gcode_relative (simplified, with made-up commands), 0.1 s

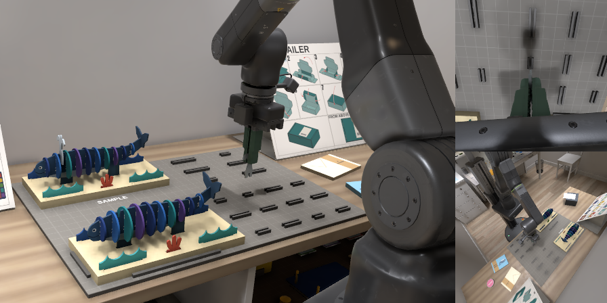R 520 -206 99, 0 0 -100, -100 2 0, 3. Base. Camera -161 562 487, 65 -67 -35, -69 -72 9

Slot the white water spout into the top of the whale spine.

G91 G1 X-1.6 Y13.9 Z12.6 A-0.1 B-0.1 C4.2 S0.3
